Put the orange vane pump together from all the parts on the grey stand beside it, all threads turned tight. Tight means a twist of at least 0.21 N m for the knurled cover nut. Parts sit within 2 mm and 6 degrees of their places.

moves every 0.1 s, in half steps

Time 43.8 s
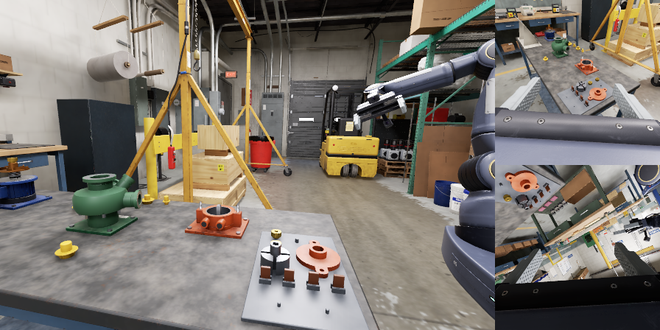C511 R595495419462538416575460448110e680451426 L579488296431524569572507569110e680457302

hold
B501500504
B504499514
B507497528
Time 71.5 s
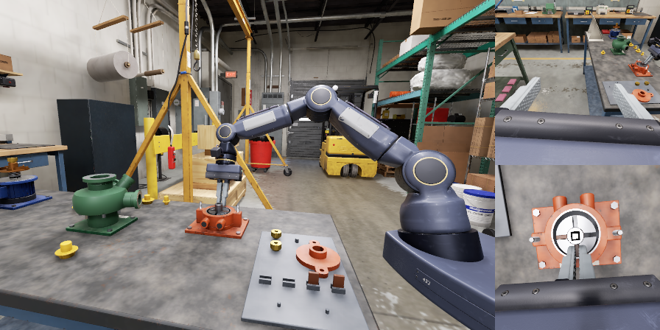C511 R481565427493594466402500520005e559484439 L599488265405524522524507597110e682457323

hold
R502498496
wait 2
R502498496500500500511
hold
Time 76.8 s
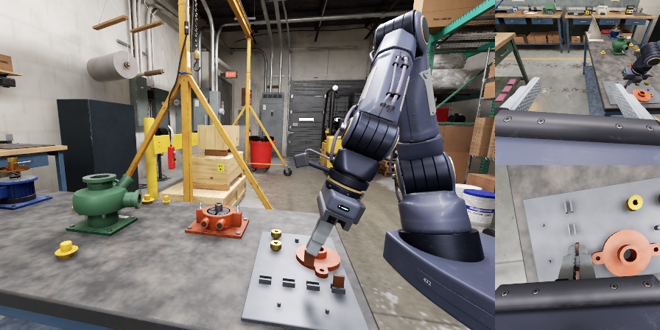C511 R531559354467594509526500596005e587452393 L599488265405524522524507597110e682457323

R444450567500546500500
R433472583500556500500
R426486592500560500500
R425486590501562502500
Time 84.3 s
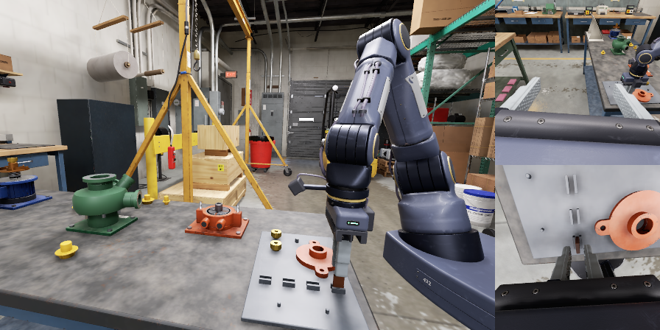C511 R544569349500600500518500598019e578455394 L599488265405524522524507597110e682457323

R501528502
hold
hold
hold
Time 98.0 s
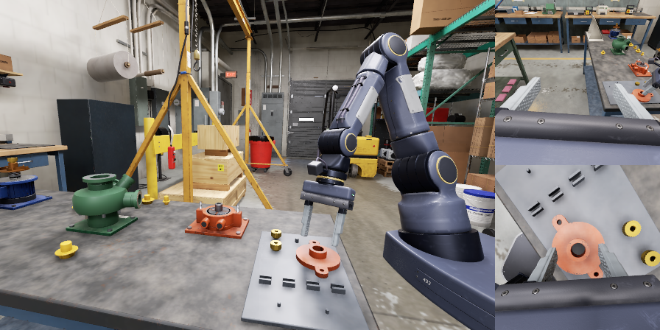C511 R543567376480595475423500563061e595452422 L599488265405524522524507597110e682457323

R501516502
R501530502
R501534502
R503530501
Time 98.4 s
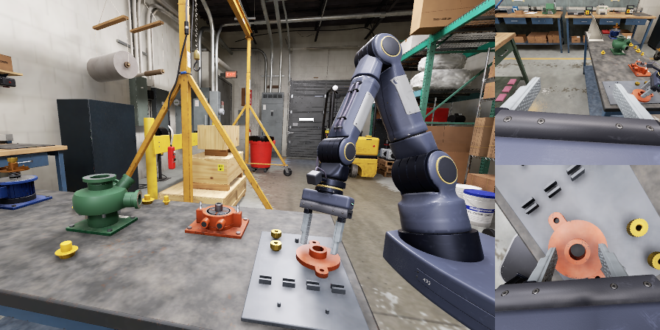C511 R543573376480595475423500563061e590453420 L599488265405524522524507597110e682457323

R502520499
hold
hold
R501498502500500500460
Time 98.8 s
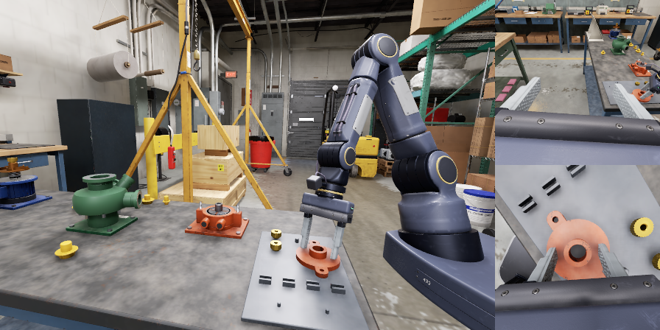C511 R543575376480595475423500563061e587454419 L599488265405524522524507597110e682457323

R501498502500500500460
R500498500500500500460
hold
R502500499500500500460
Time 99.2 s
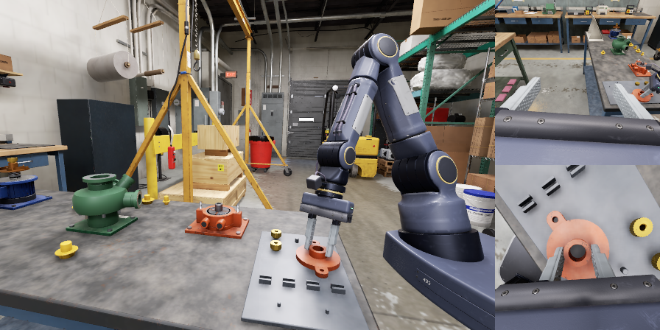C511 R543574376480595475423500563039e587454419 L599488265405524522524507597110e682457323

R502500499500500500490
R502500499500500500490
R502500499500500500490
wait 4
R500468500
R497436502500504500500
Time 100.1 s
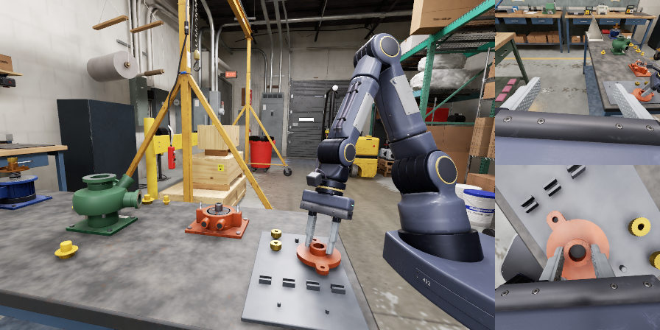C511 R543570376480595475423500564039e589453420 L598488265405524522524507597110e682457323

R474412515499518503500
R455408533499534503500
R426430552498552501500
R406462566498566501500
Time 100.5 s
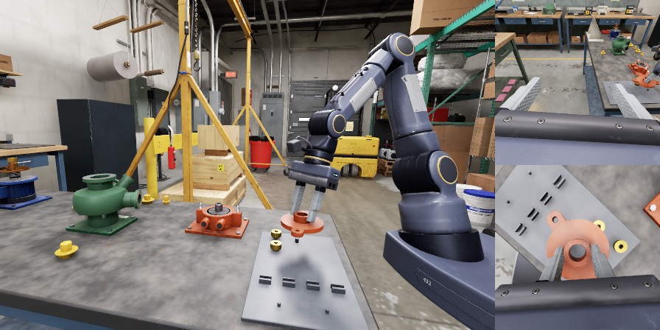C511 R531555384474595482445501584039e601451424 L599488265405524522524507597110e682457323

R394480573500574500500
R397482574501574502500
R399482573501572502500
R401482573501572502500
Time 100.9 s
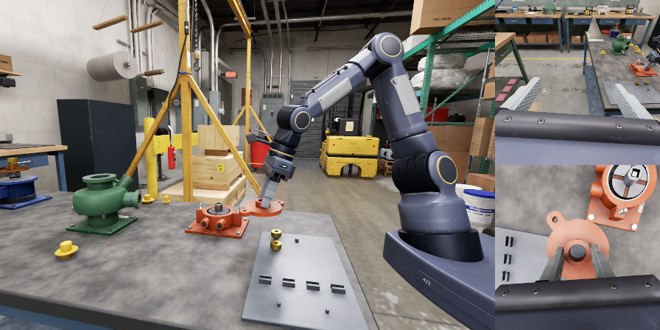C511 R509553400469595499497500600039e591453420 L599488265405524522524507597110e682457323

R400486574499574503500
R401486573499574503500
R401488573501574502500
R407492568501568502500
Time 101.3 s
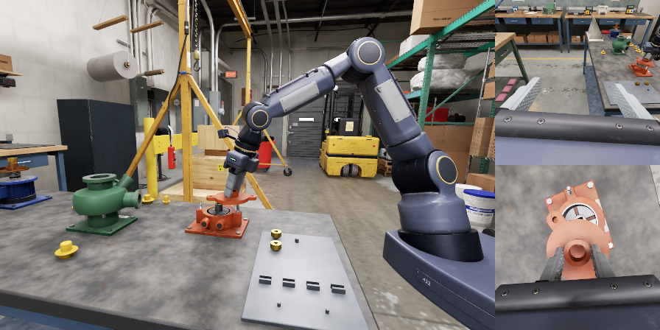C511 R488551416473595516550500587039e575458413 L598488265405524522524507597110e682457323

R436508549502550503500
R461518532502532503500
R483514514501514502500
hold
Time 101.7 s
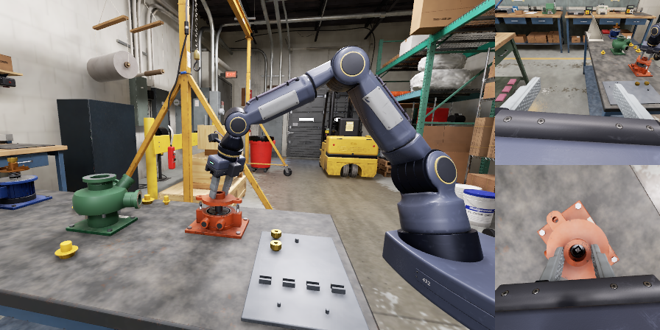C511 R479555422476595521567500574039e564465409 L598488265405524522524507597110e682457323

hold
hold
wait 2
R503492498
hold
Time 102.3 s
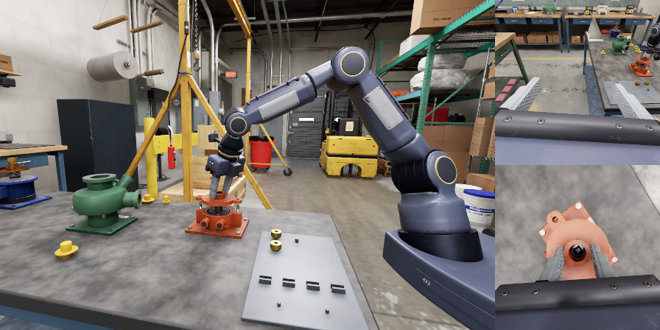C511 R480555422476595521566500575039e564465409 L598488265405524522524507597110e682457323

hold
hold
R503502498500502500500
R503510498
R504516500
